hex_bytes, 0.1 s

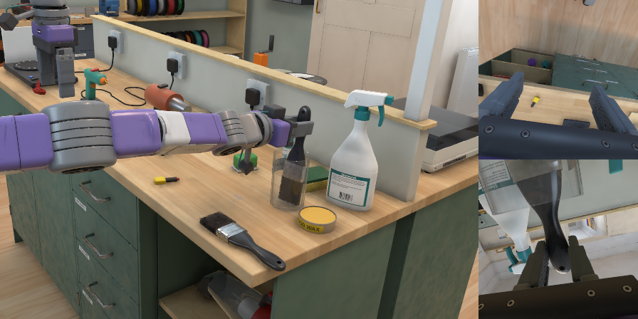R 152 353 1032, 72 13 68, -69 -3 73, 30. L -353 286 1003, 0 100 0, -63 0 78, 94. Camera 539, 2 39 92, 100 -6 0

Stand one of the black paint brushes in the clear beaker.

80080080080080080081E800800800800800800000
